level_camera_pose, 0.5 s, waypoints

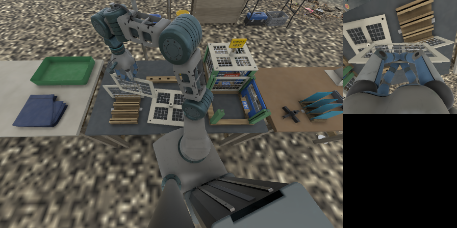R -228 482 462, -1 100 0, -48 0 88, 6, tips 0 -13 156, 13 0 157, 0 13 157, -13 0 157. Base. Camera 1533, 0 90 44, 100 0 0
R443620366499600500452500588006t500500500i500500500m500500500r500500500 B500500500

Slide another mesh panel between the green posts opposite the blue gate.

R488607365500600500494500600000t500525483i460500468m501461470r537500471
